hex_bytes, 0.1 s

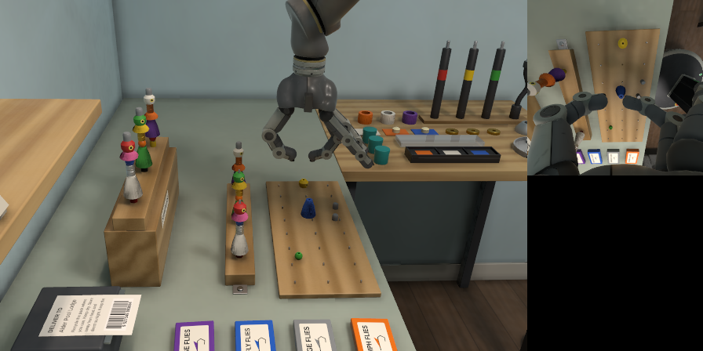R 87 430 919, -1 100 0, 100 1 -3, 23, tips 0 -24 158, 30 124 157, 0 22 160, -30 124 157. Camera 538, 1 45 89, 100 -2 0

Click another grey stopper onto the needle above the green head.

7E98E089C800800800DAE800800800800800800800800800800800800
